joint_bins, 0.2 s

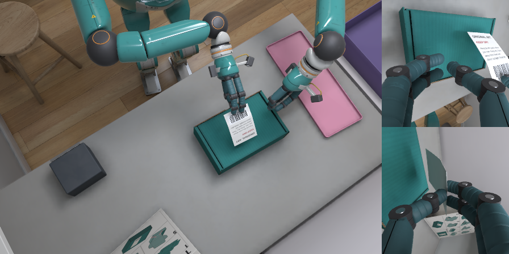R joints 124 32 -78 97 -148 92 -92, 645 61 1015, 91 -3 -41, 41 8 91, 0, tips 0 -5 143, 12 7 147, -12 6 146. L joints 115 65 -68 69 -67 78 -48, 662 177 986, 18 -47 -86, 15 -86 50, 3, tips 0 11 145, 12 -10 146, -12 -10 146. Torso joints 368. Base. Camera 924 -180 1948, -27 11 -96, 32 95 1

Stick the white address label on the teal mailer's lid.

125 128 125 127 124 122 127 0 128 128 128 128 128 128 128 128 128 128 128 128 128 128 128 128 8 128 128 128 128 128 128 128 128 128 128 128 128 128
